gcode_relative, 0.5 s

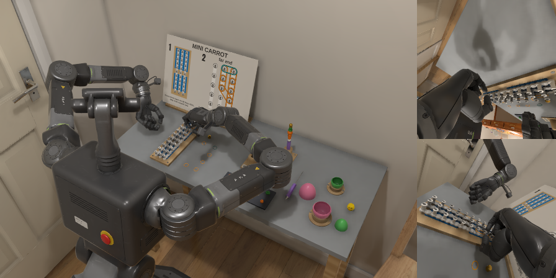R 525 70 54, 3 35 -94, 16 92 35, 4, tips 18 33 106, 18 61 108, 7 43 75, -10 40 66, -21 39 60. L 479 187 61, -25 -93 -28, 38 -36 85, 1, tips 18 -35 106, 18 -59 108, 6 -43 74, -10 -40 66, -22 -39 59. Base. Camera -419 -680 1132, 59 42 -69, 54 -84 -5

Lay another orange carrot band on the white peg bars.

T1 G91 G1 X0.8 Y-17.2 Z3.3 A-13.8 B2.2 C-13.6 S4.2
T2 G91 G1 X0.0 Y0.0 Z0.3 A0.0 B0.0 C0.0 S1.1
